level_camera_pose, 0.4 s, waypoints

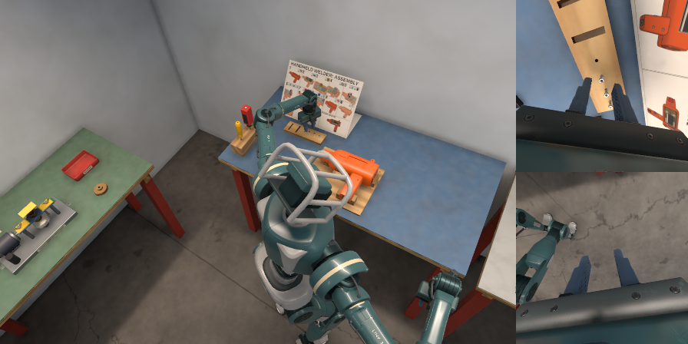R 421 1313 364, 0 100 0, 85 0 -53, 38. L 100 1406 1315, 0 100 -1, 90 0 44, 33. Base. Camera 1471, -10 80 60, 99 12 0
R605828341500600500585500447038 L525851579500600499590500544033 B500500500

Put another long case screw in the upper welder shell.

L525857579500600500590500544033
